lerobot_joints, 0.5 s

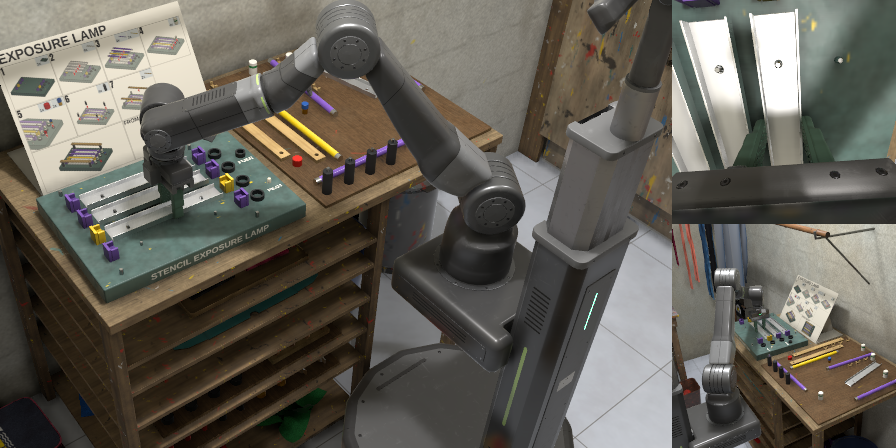R joints -55 48 63 0 68 -34, 459 462 53, 0 0 -100, -100 2 0, 37. Torso joints 354. Base. Camera -714 1057 1135, 57 -50 -65, -62 -78 5
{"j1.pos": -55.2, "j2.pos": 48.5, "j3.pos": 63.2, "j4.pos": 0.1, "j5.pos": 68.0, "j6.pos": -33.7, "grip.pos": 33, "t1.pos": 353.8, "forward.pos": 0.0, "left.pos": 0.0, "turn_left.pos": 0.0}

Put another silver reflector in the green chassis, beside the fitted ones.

{"j1.pos": -55.1, "j2.pos": 49.2, "j3.pos": 62.5, "j4.pos": 0.0, "j5.pos": 68.4, "j6.pos": -30.6, "grip.pos": 24, "t1.pos": 353.5, "forward.pos": -0.3, "left.pos": -0.3, "turn_left.pos": 0.0}
